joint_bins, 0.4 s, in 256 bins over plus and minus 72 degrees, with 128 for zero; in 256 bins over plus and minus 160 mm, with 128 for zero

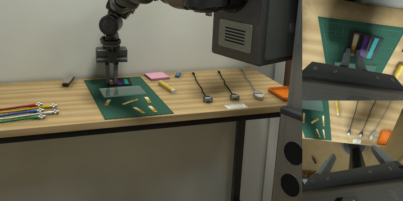R joints 120 5 -82 131 -77 30 -139, 315 -35 306, 0 0 -100, 0 -100 0, 110. L joints 87 -1 -129 37 -62 28 110, 673 162 18, 0 0 -100, -44 -90 0, 16. Torso joints 714. Base. Camera -847 1077 555, 77 -55 -33, -58 -81 1

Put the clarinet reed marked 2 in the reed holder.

128 128 128 128 128 128 128 255 137 149 143 169 123 108 135 36 127 128 128 128
